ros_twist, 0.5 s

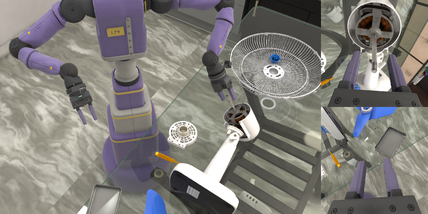R 389 -159 290, 77 26 -58, 32 -95 0, 28. L 314 378 197, 44 37 -82, 57 59 58, 43. Camera 1139 -38 1259, -61 11 -78, 18 98 -1

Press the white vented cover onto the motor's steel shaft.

right_twist: {linear: {x: -0.001, y: 0.000, z: 0.000}, angular: {x: 0.00, y: 0.00, z: 0.00}}
right_gripper: {position: 0.028}
left_twist: {linear: {x: -0.028, y: -0.039, z: 0.065}, angular: {x: 0.00, y: 0.00, z: 0.00}}
left_gripper: {position: 0.048}
